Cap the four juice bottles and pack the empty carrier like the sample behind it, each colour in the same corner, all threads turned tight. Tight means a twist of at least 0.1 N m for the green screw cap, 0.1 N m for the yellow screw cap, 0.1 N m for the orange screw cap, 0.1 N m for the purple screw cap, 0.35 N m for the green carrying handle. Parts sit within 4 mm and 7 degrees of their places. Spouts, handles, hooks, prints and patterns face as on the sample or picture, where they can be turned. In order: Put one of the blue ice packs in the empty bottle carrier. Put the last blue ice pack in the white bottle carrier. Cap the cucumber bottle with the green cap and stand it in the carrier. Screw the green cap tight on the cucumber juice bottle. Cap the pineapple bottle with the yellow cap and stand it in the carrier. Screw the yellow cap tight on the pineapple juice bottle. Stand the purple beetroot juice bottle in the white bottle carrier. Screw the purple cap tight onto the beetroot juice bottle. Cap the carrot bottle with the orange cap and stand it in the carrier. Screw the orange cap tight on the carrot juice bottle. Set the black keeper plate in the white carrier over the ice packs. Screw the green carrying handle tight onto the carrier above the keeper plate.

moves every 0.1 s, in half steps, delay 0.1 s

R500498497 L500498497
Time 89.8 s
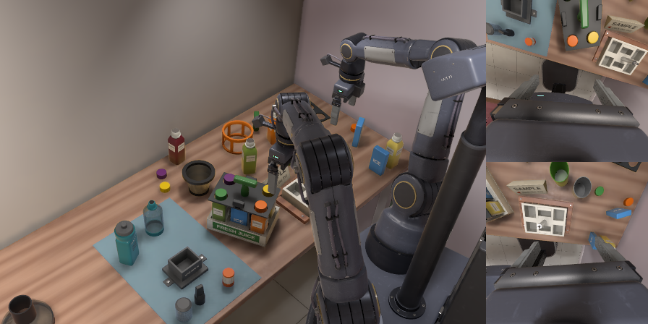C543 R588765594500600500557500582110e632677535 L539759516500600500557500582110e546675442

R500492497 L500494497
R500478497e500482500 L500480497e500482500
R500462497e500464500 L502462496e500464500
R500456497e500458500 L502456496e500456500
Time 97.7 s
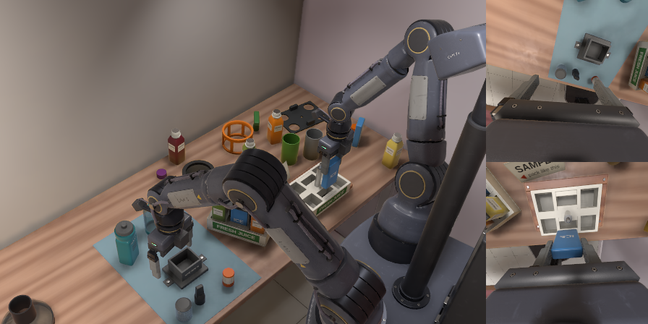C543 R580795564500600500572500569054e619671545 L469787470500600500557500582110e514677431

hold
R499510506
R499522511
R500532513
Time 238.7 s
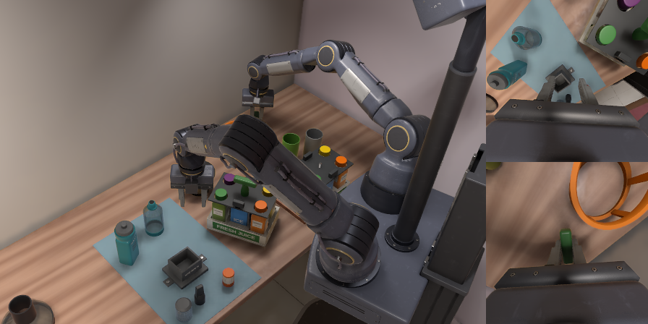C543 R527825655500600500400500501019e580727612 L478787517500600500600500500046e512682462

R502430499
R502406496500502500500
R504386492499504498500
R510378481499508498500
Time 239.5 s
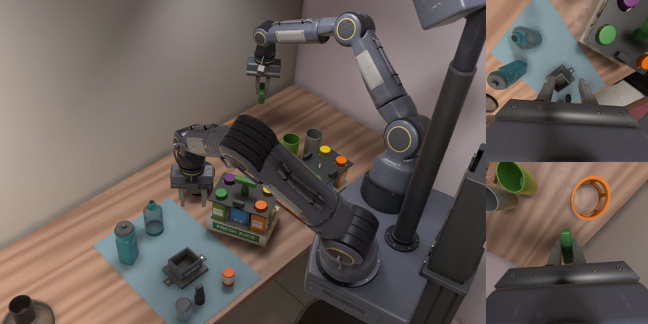C543 R530787647499600500400499509019e590698605 L479787517500600500600500500046e512682462

R554480389500516500500
R555494388500516500500
R556500385499516498500
R556500385499516498500
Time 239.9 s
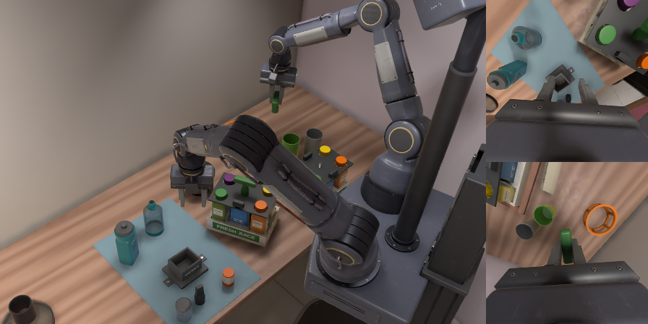C543 R541781624499600501402499521019e601681594 L479787517500600500600500500046e512682462

R556500385500516500500
R556500385498516501500
R557500386497516500500
R554498389499514498500
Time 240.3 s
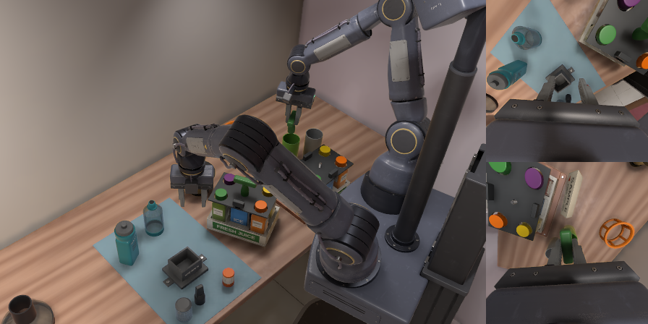C543 R553782599499600501406499533019e611671584 L478787517500600500600500500046e512683462

R555498388499514498500
R552500396499512498500
R545502409500510500500
R534502434500506500500
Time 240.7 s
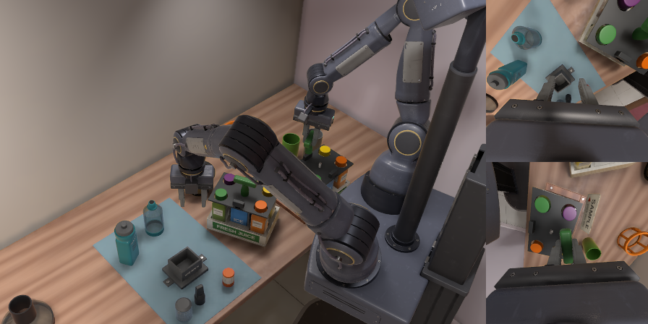C543 R565782575500600501410500543019e618666576 L479787517500600500600500500046e512683462

R520504458
R511504478
R505504491
R502502496
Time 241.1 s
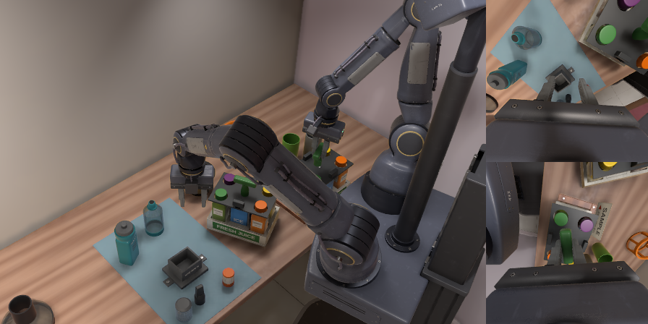C543 R570783565500600501411500545018e620664573 L478787517500600500600500500046e512683462

R502502499
R502500499
hold
hold
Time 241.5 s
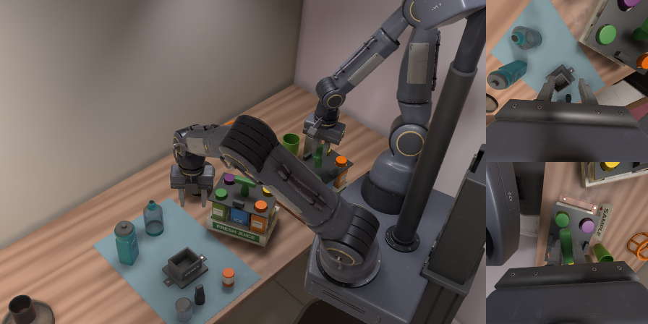C543 R570783564500600501411500545018e619665573 L478787517500600500600500500046e512683462

hold
hold
R503500500
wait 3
R507500515
R514502530
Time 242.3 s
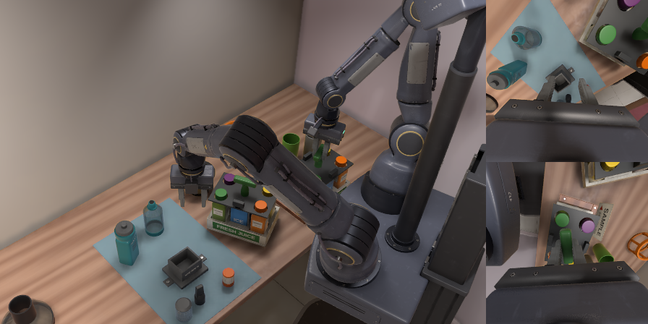C543 R570783565500600501411500545018e619665573 L478787517500600500600500500046e512683462

R516506536500502500500
R517510533
R512514521
R508514509
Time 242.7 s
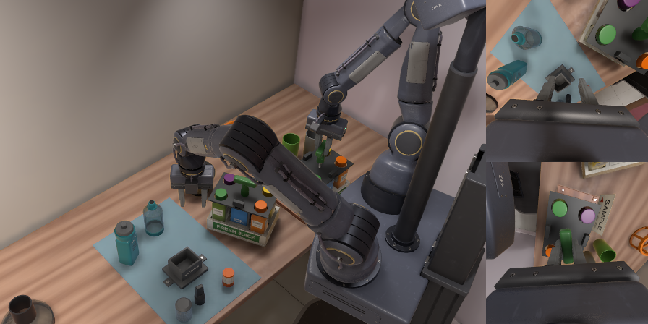C543 R573785572500600500411500546018e621665574 L478787517500600500600500500046e512683462

R503514503
R500512500
R502512499
R503512497
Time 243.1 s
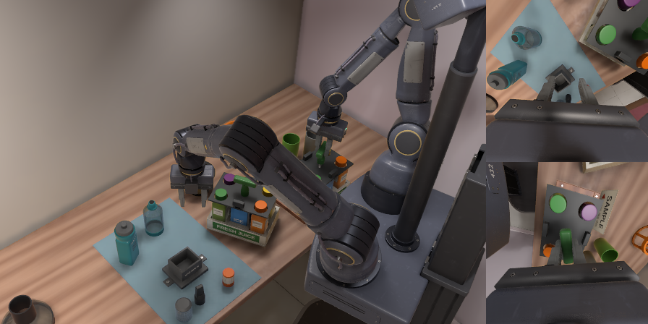C543 R573788573500600501411500546018e619666576 L478787517500600500600500500046e512683462

R502512499
R503512500500502500500
R503508500500518500500
R502504499500536500500
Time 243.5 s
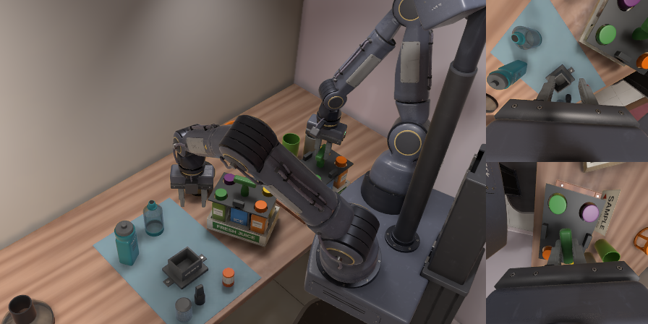C543 R573791573500600500411500546019e615666577 L478787517500600500600500500046e512683462

R502502499500554500500e486496489
R502504499500572500500
R502504499500586500500
R502504499498596501500
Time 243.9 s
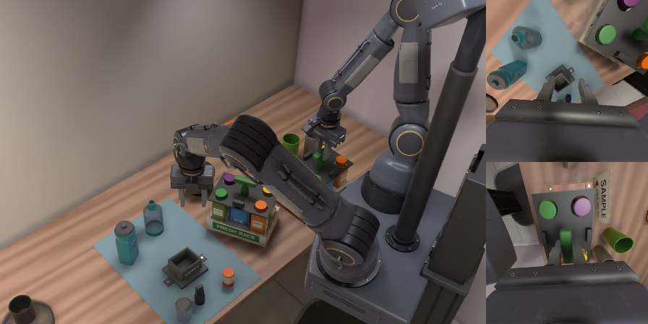C543 R573791573500600501435500576018e614666575 L478787517500600500600500500046e512682462

R502504499498598501500
R502504499500598500500
R502504499501598502500
R502504499500598503500
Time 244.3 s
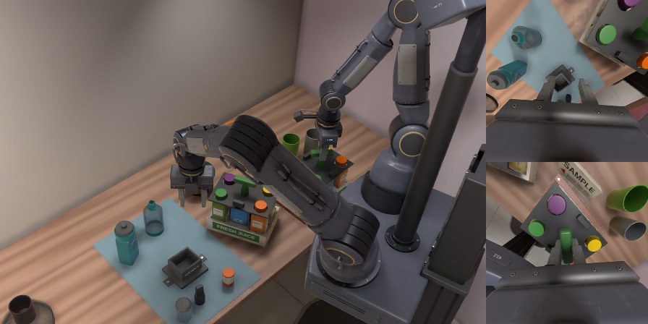C543 R573791573501600500502500600018e612665571 L478787517500600500600500500046e512683462

R502504499501598502500
R502504499501598502500
R502504499501598502500
R500504500501598502500
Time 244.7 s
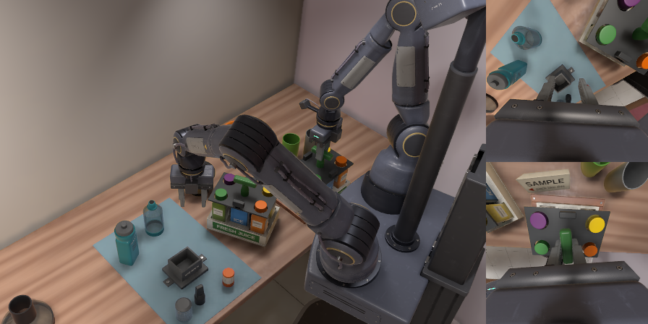C543 R573792573501600500568500573018e609664567 L478787517500600500600500500046e512683462

R500504500501590502500
R500502500501576502500
R500502500501556502500
R499504498501538502500
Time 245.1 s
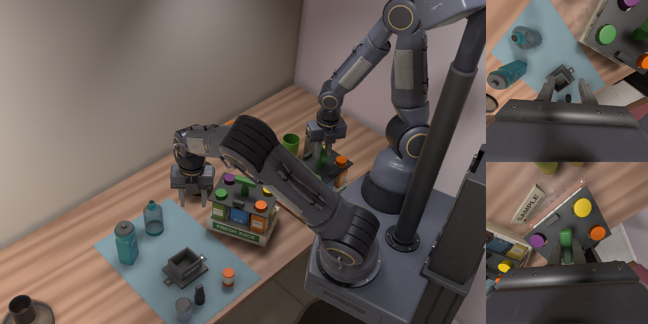C543 R574792573500600500599500515018e607663563 L478787517500600500600500500046e512683462

R499502498501520502500
hold
hold
R502498499500500500500
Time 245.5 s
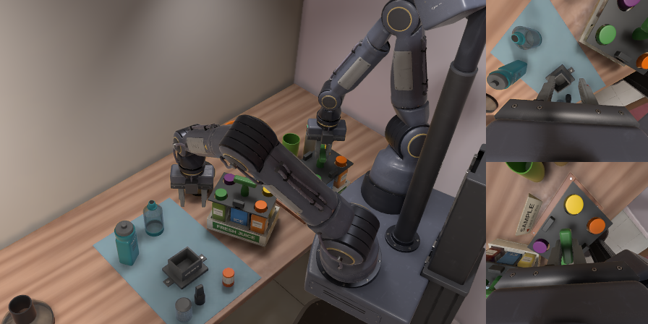C543 R574792573500600499600500497018e606663561 L478787517500600500600500500046e512683462

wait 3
R502500499500500500510
R502500499501500502509
R499502498
hold
hold
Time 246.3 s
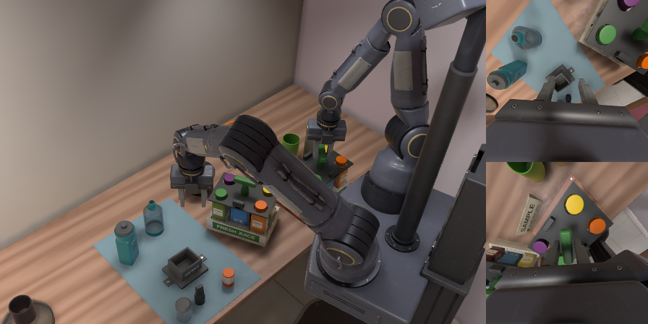C543 R573792573500600500600500497028e606663561 L478787517500600500600500500046e512682462

hold
hold
R503496500
R503494500
R502486499
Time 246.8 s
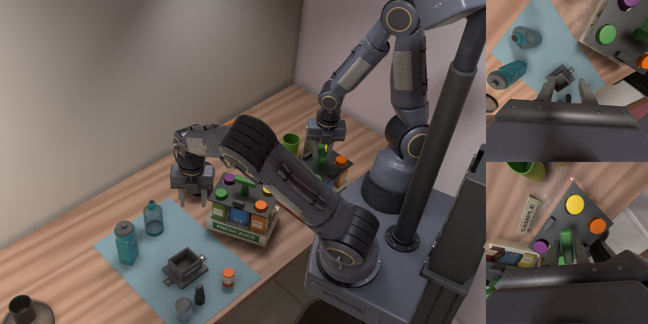C543 R573792573500600500600500497027e606663561 L478787517500600500600500500046e512682462

R502474499
R500466500
R496464501
R478474508
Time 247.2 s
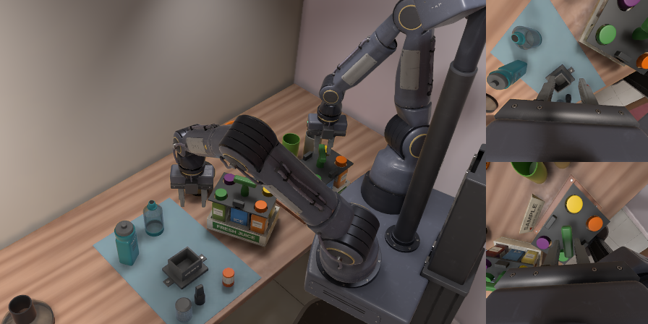C543 R573786573500600500600500497027e612661561 L478787517500600500600500500046e512682462

R457488514
R453500515
R463508512
R481508508
